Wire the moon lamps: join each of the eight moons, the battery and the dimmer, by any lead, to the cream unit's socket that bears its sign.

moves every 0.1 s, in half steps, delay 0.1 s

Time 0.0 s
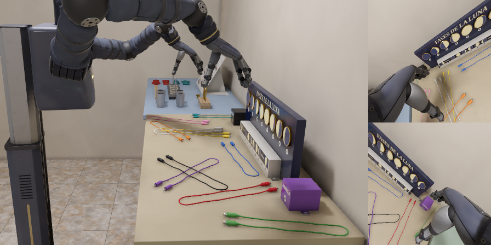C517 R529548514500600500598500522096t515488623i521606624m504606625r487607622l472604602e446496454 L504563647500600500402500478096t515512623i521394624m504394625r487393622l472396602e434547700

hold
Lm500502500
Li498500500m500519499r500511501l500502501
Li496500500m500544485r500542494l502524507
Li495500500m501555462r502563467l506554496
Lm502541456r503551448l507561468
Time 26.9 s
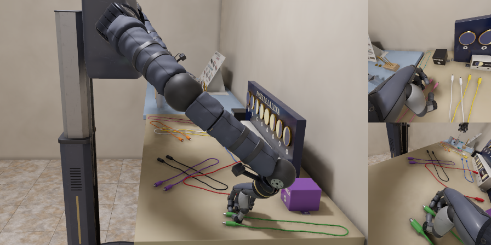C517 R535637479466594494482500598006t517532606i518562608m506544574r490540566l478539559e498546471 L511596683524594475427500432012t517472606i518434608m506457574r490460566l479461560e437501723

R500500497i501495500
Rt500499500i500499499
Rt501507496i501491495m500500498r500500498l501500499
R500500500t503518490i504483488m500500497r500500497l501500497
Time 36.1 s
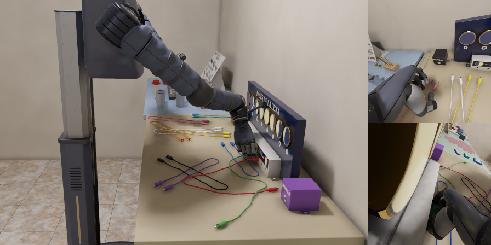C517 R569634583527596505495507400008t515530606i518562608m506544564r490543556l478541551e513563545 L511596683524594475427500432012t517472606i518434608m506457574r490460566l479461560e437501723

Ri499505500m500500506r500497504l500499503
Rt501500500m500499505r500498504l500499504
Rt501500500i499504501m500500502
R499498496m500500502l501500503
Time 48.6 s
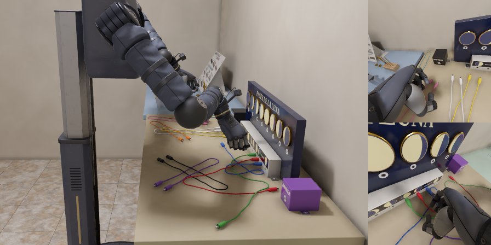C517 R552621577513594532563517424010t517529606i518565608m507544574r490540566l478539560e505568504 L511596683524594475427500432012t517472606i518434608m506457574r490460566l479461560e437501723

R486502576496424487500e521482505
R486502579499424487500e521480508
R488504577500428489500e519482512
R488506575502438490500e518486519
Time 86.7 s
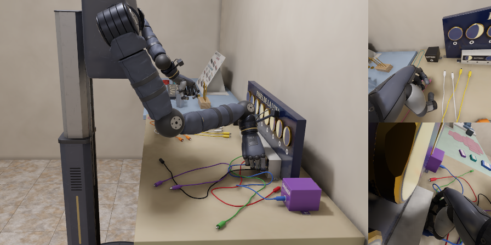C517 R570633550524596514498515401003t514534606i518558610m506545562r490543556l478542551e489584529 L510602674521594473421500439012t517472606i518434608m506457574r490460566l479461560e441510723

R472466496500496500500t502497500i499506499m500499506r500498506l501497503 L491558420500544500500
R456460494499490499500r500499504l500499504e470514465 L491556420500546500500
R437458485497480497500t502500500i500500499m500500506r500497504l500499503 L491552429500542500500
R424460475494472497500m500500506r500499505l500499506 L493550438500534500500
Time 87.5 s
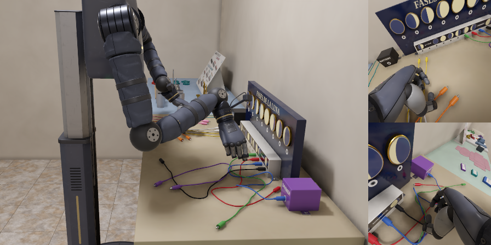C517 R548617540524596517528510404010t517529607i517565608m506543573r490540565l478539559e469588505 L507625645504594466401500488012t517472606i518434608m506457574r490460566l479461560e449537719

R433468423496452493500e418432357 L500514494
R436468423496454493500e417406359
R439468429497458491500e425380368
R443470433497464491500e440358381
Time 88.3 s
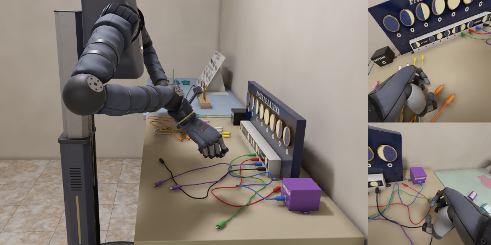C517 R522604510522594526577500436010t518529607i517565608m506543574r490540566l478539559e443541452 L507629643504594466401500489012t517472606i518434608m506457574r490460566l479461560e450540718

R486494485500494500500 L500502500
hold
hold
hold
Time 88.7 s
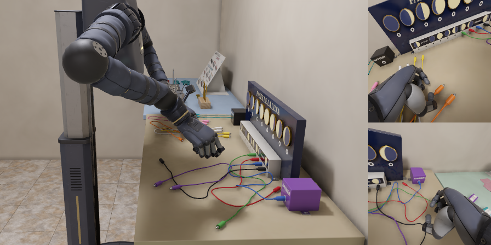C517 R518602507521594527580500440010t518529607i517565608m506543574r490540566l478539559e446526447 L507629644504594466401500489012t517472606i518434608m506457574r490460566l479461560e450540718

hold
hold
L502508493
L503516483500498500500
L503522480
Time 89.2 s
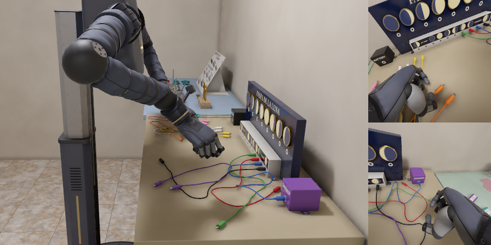C517 R518602507521594527580499440010t518529607i517565608m506543574r490540566l478539559e446526447 L507630643504594466401500489012t517472606i518434608m506457574r490460566l479461560e451541717

L505524482500496500500
L505524487
L503520492
L502514496
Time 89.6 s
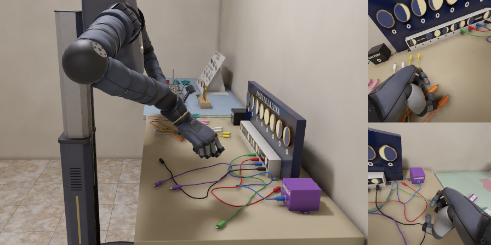C517 R518602506521594527580499440010t518529607i517565608m506543574r490540566l478539559e446526447 L508635639505594466401500486012t517472606i518434608m506457574r490460566l479461560e452547714

L500510497
L500506500e507500499
hold
hold
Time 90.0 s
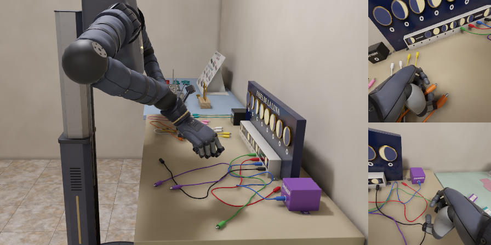C517 R518602506521594527580499440010t518529607i517565608m506543574r490540566l478539559e446526447 L508637638505594466401500486012t517472606i518434608m506457574r490460566l479461560e453549714

hold
hold
L497500500t500496500i500504500
L496500498t500495500i500505500
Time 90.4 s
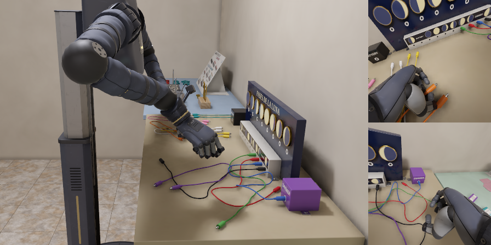C517 R518602506521594527580499440010t518529607i517565608m506543574r490540566l478539559e446526448 L508637639504594466401500486012t517472606i518434608m506457574r490460566l479461560e453549714

L496502498i500505500
L496502498i501505500
Lt500499500i501505500
Lt500499500i500503500
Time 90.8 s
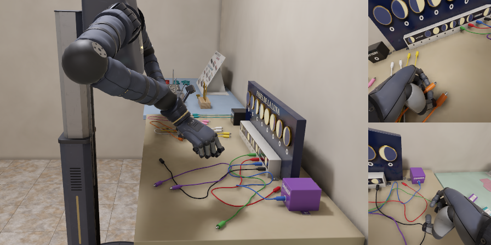C517 R518602506521594527580499440010t518529607i517565608m506543574r490540566l478539559e446526448 L507637638504594466401500486004t517467606i518439608m506457574r490460566l479461560e453549714

Lt501493496i501508495m500500499r500500499l500500498
L500498500t502483490i503516489m500500497r500500497l500500497
L500488500t503477485i505522483l501500497
L503476497500498500500i505520485m500500497r500500497l501499497
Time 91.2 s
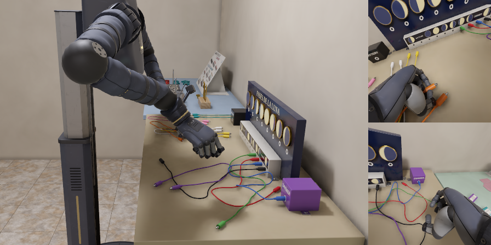C517 R518602506521594527580499440010t518529607i517565608m506543574r490540566l478539559e446526448 L507637638505594466401500486000t517465605i519443607m506457573r490460565l479461558e453549714

L512468489499490501500t504477487i504522485m500500497r500500497
L520466481498480504500m500500497l500500498
R500500500 L534470466498466507500m500500497r500500497l500500498
L544478456500454508500t505478485i505522483m500500497l500500498
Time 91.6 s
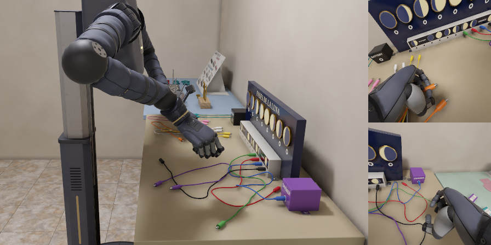C517 R518602507521594527580499440010t518529607i517565608m506543574r490540566l478539559e446526448 L509631636506594466402498479000t517464605i519443607m506457569r490460561l479460555e454549713

L548488449498446510500m500500497r500500497l500499498e549578435
L550494448497440511500e553582420
L550498448495438513500m500500497r499499498l500499498e548580408
L548500449494436511500e543574402
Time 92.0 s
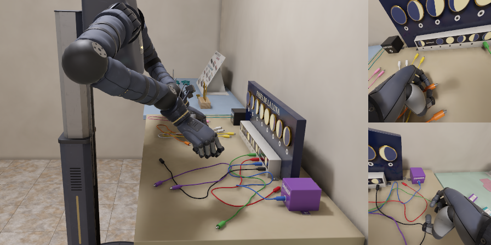C517 R518602507521594527580499440010t518529607i517565608m506543574r490540566l478539559e446526448 L520628626512594468419491442000t517464605i519443607m506457566r491460558l479460553e463565700

L547500450493436510500e538564398
L548500452491438508500m500499499r500499499l500499499e534552396
L550500453490438507500e533542395
L551502452491440505500e533532395
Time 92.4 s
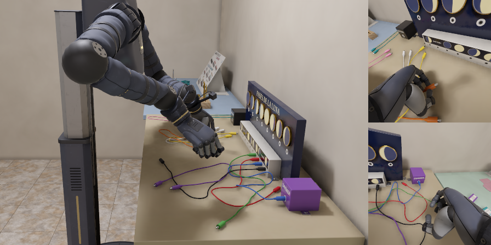C517 R518602507521594527580499440010t518529607i517565608m506543574r490540566l478539559e446526448 L531628615520593469456481412000t517463605i519443607m506456563r490459557l478459551e472579678

L549504456493448504500m500499500r500498499e533520403
L548506460491456503500e529510417
L545510472493464501500
L540512481494474500500
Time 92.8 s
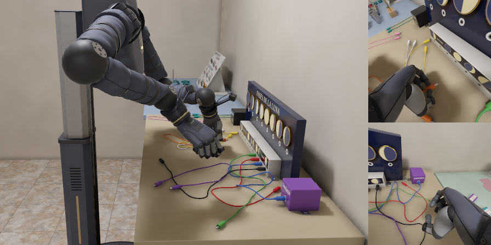C517 R518602506521594527580499440010t518529607i517565608m506543574r490540566l478539559e446526447 L542629605529592473495473404000t517463605i519443607m506455563r490457556l478458551e479584657

L533512491497484500500
L523510498
L511506500499498499500
hold
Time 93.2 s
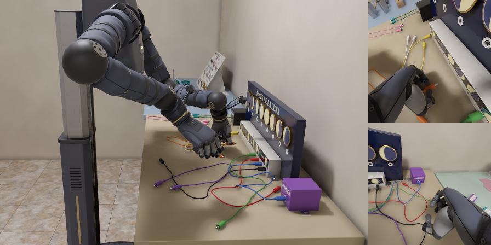C517 R518602506521594527580499440010t518529607i517565608m506543574r490540566l478539559e446526447 L550631603532591475508471405000t517463605i519443607m506455563r490457556l478458551e483583649

L500500500
hold
L501500501
L513504502501502501500
L523508504501504501500
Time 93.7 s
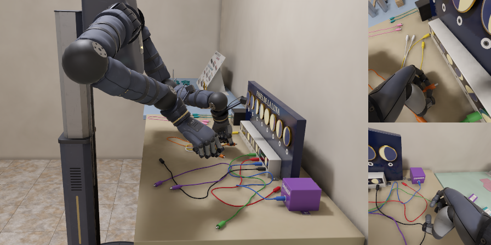C517 R518602506521594527580499440010t518529607i517565608m506543574r490540566l478539559e446526447 L550632603532591474508470405000t517463605i519443607m506455563r490457556l478458551e483583649

L531510501500506503500
L535510502498506504500
L535506502500506503500
L532504502
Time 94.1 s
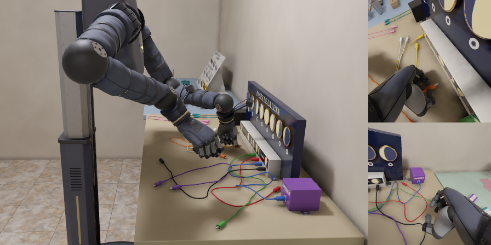C517 R518602506521594527580499440010t518529607i517565608m506543574r490540566l478539559e446526447 L557634603529592474505471404000t517463605i519443607m506455563r490457556l478458551e487581647

L525502501e520486495
L518500502
L516498502
L513500502
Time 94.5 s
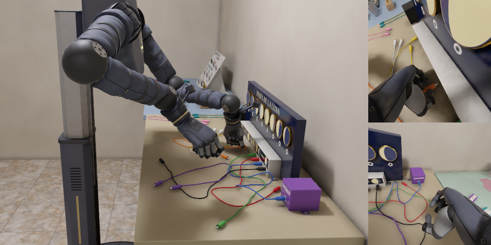C517 R518602506521594527580499440010t518529607i517565608m506543574r490540566l478539559e446526448 L562634604529592473504471404000t517463605i519443607m506455563r490457556l478458551e491578646

L511500500500496503500
L511498500500488503500
L513498499500482506500
L518498499500482506500
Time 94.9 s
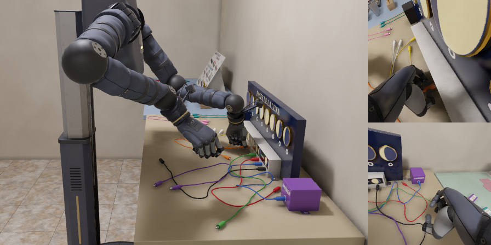C517 R518602506521594527580499440010t518529607i517565608m506543574r490540566l478539559e446526448 L565634604528592474508471405000t516463605i519443607m506455563r490457556l478458551e493577643

L520500501500486503500
L524500502
L524500502500498500500
L527498502t508479487i505522484
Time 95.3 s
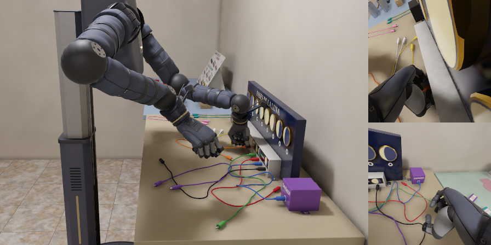C517 R518602506521594527580499440010t518529607i517565608m506543574r490540566l478539559e446526448 L567634604528593477518472406000t515463604i519443607m506455563r490457556l478458551e495575639

L528498501t507479486
L528498501e520484501
L523498501499502499500e520486509
L516498502500506497500e511494512
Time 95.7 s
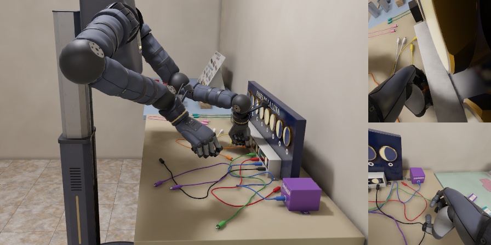C517 R517602506521594527580499440010t518529607i517565608m506543574r490540566l478539559e446526448 L567634604528593478519472406000t513463604i519443607m506455563r490457556l478458551e497574639

L508498500e504498510
L506498500500504500500
L506498500500504500500
hold
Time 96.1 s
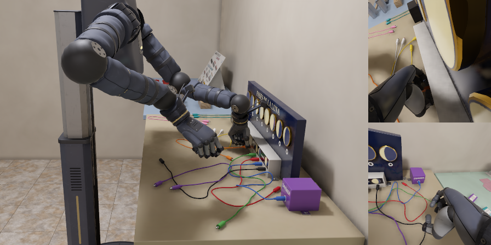C517 R518602507521594527580499440010t518529607i517565608m506543574r490540566l478539559e446526447 L567634604528593477516472405000t514463604i519443607m506455563r490457556l478458551e497574641

hold
L500500500500500500500
hold
L503500500
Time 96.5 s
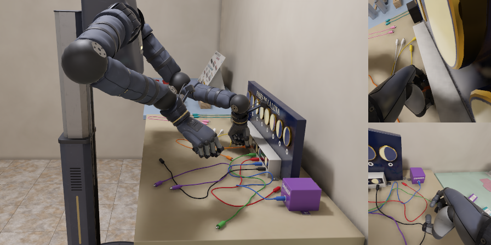C517 R518602506521594527580499440010t518529607i517565608m506543574r490540566l478539559e446526447 L567634604528593477516472405000t515463604i519443607m506455563r490457556l478458551e497574642

hold
L500500500
hold
hold
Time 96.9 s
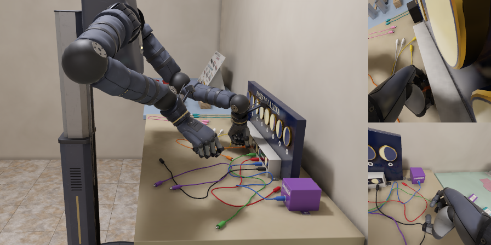C517 R518602506521594527580499440010t518529607i517565608m506543574r490540566l478539559e446526447 L567634604528593477516472405000t515463604i519443607m506455563r490457556l478458551e497574642

hold
R500500503 Lt505479487
R504504516 L506500500t502489494i502511494
R510510531 L508498500t500501500i500501500
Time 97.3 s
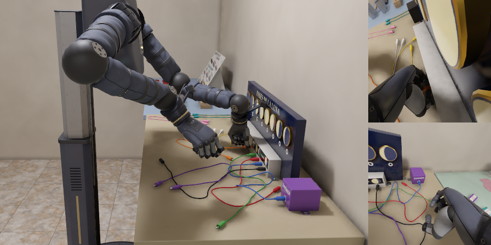C517 R518602507521594527580499440010t518529607i517565608m506543574r490540566l478539559e446526448 L567634604528593477516472405000t515463604i519443607m506455563r490457556l478458551e497574642

R515516549500498500500 Lt501502500i500499500
R521522566 L506498500t501503500i500498499
R526526580500494500500 L500490500t501504500i500498499
R528528589500492500500e522616573 L490476501500502500500t501506501i499495500m500501503r500502502l500501502
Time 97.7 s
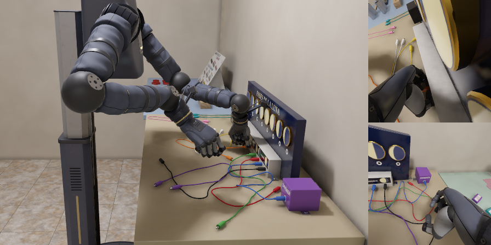C517 R521606517520594527581500441010t518529607i517565608m506543574r490540566l478539559e442547455 L567634604528593477516472405003t514465605i518440608m506455563r490457556l478458551e497574641

R527530593500492500500e532602577 L473466503500504500500t502504501i499495500m500501506r500501504l500501503
R528530594500492500500e534590580 L456458503501508501500t502502501r500502507l501502506
R528528594501492501500e536576582 L437458509504514499500t502500501i500499500m500500506l500501504
R527528593501492501500e537564580 L426460520507518499500m500500505r500500504l500500503
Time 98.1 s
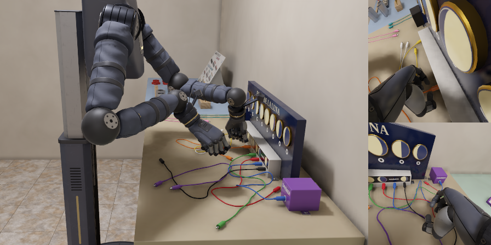C517 R528612537519594528584500446010t518529607i517565608m506543574r490540566l478539559e448571472 L562627604527593476512472405010t516471605i517435608m506456568r490458560l478460554e495576646

R527528590500492500500e534552577 L426464544509524497500i500501500m500501505r500500502l500500502
R524526584501494499500e532542572 L433470569509530497500r500500502
R520522574501496499500 L439474582509532497500
R518518563500496500500 L442476585510534496500r500500502l501500501
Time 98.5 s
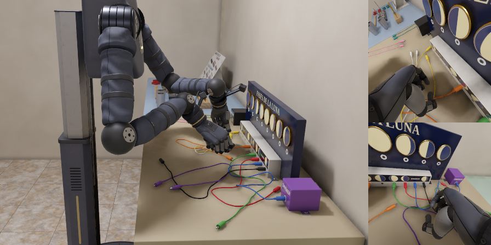C517 R533619557516594530587500451010t518529607i517565608m506543574r490540566l478539559e456583489 L547619613526594477494478403009t517471606i518435608m506457574r490459564l478460558e486578663

R514516547500496500500 L444476586511536495500r500501501e453462616
R510512534 L445476587511538495500
R505506520 L446474586510538493500l500501501
L444476586509536492500
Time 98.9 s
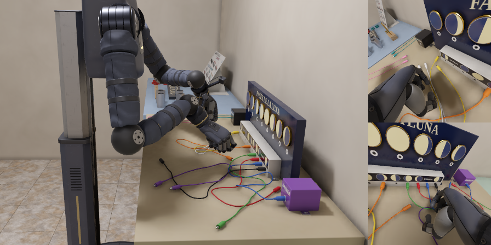C517 R537622568516594530588500453010t518529607i517565608m506543574r490540566l478539559e460587500 L534613633523595478467486407009t517470606i518435608m506457574r490460566l479460559e475570689

L445476587507534490500
L446474586506534492500e422386598
L449474581504530493500e428372584
L452478575504526493500e434370564
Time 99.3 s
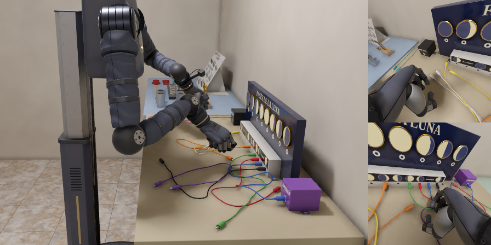C517 R537622569516594530588500453010t518529607i517565608m506543574r490540566l478539559e460588500 L522608651523595477442494418009t517470606i518435608m506457574r490460566l479461560e458551712

L457482565503520494500
L463484557502516496500
L472486546503512497500
L479490533501508499500
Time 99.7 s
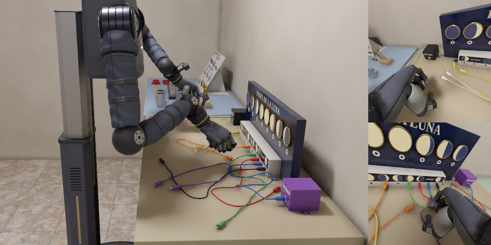C517 R537622569516594530588500453010t518529607i517565608m506543574r490540566l478539559e460588500 L512603666523594475430499429009t517470606i518435608m506457574r490460566l479461560e445524722

L490494518
hold
hold
L500500500
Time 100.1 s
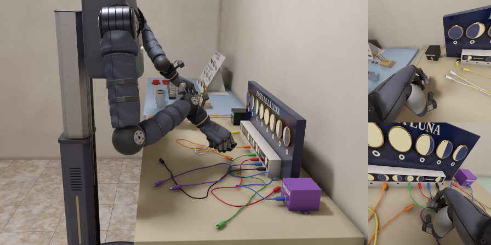C517 R537622569516594530588500453010t518529607i517565608m506543574r490540566l478539559e460588500 L509602671523594475427500432009t517470606i518435608m506457574r490460566l479461560e443515723

hold
B500500506
B500500517
B500500530
L497500503 B500500542
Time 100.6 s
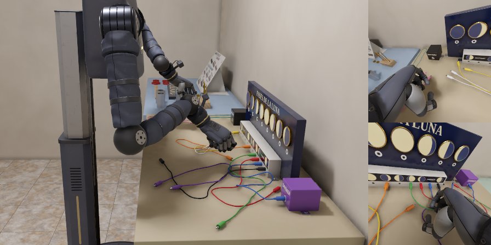C517 R537622571515594531589500455010t518529607i517565608m506543574r490540566l478539559e462588501 L507602672524594476429500430009t517470606i518435608m506457574r490460566l479461560e440516724

R500500503 B500500552
B500500560
B500500567
B500500572
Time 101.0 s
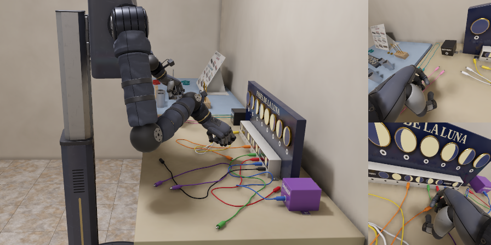C517 R538622588510594533595500469010t518529607i517565608m506543574r490540566l478539559e474588507 L493602683527594480440500420009t517470606i518435608m506457574r490460566l479461560e418515723

L499500501 B500500575
R499498501 B500500576
B500500575
R500500500 B500500572
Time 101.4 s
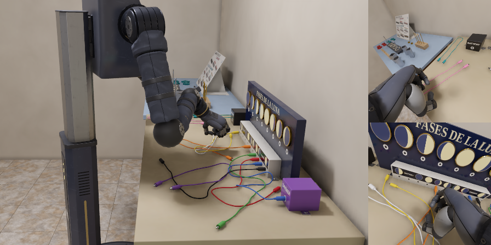C517 R534622612503594534600500491010t518529607i517565608m506543574r490540566l478539559e491588519 L468602695531594486460500408009t517470606i518435608m506457574r490460566l479461560e387515717

B500500568
L501500499 B500500561
B500500552
B500500542
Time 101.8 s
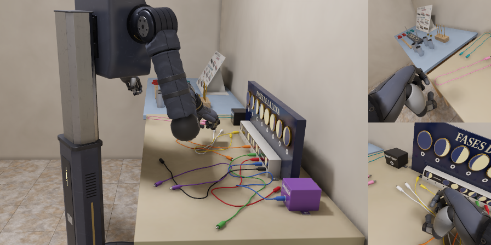C517 R526622634496594534599500512010t518529607i517565608m506543574r490540566l478539559e503588533 L444602700533594493480500402009t517470606i518435608m506457574r490460566l479461560e360515705

R501500499 B500500532
B500500520
R503500497 L504500499
hold
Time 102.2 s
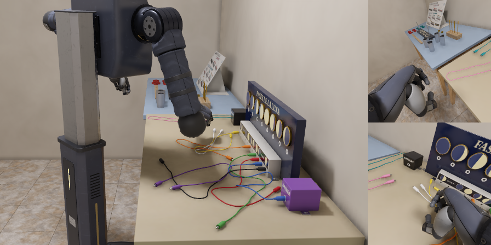C517 R520622643492594533597500522010t518529607i517565608m506543574r490540566l478539559e507588541 L432602701534594496490500401009t517470606i518435608m506457574r490460566l479461560e348515697

hold
hold
hold
hold
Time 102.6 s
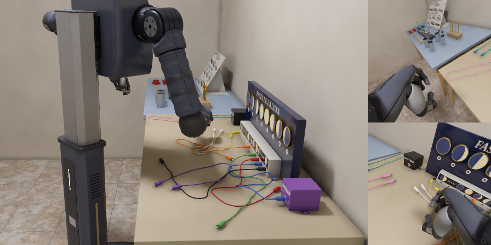C517 R520622643492594533597500522010t518529607i517565608m506543574r490540566l478539559e508588541 L433602701534594496490500401009t517470606i518435608m506457574r490460566l479461560e348516698

R517500509
R539500518
R559500530
R571500538
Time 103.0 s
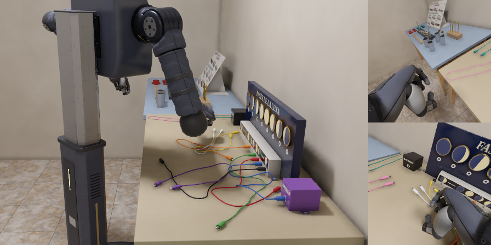C517 R524622645492594533597500522010t518529607i517565608m506543574r490540566l478539559e509587543 L433602701534594497490500401009t517470606i518435608m506457574r490460566l479461560e348516698

R578500542e540488539
R579504541500502500500e538486541
R570512536e527490538
R551520531e516494532
